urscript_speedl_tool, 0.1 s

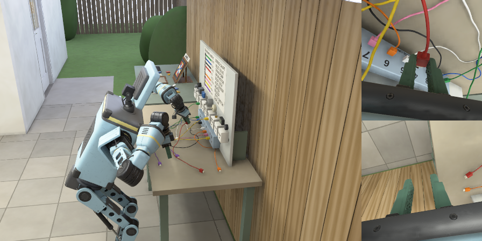R -59 906 1605, 21 98 3, -15 0 99, 30. L 49 1027 2290, 37 87 32, -64 -1 77, 19. Base. Camera 1160, 0 41 91, 100 0 0

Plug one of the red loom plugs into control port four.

speedl(in_tool([0.000, 0.000, 0.000, 0.00, 0.00, 0.00]), a=5) # right
rq_move(186) # right
speedl(in_tool([-0.160, 0.090, 0.127, 0.42, 0.00, 0.76]), a=5) # left
rq_move(255) # left
set_base([0.000, 0.000, 0.00])
